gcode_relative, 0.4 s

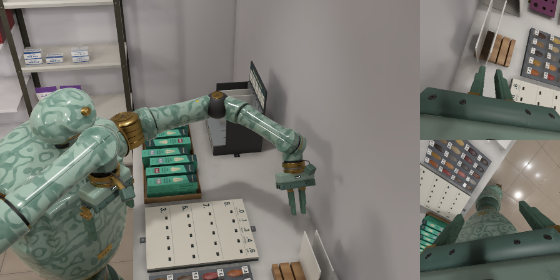R 334 -100 407, 0 0 -100, 0 -100 0, 110. L 611 387 171, 40 -40 -82, -70 -71 0, 20. Base. Camera 890 -559 1140, -43 68 -60, 84 54 1

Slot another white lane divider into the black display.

T2 G91 G1 X31.2 Y-23.0 Z-11.0 A-0.1 B0.0 C-4.5 S19.7
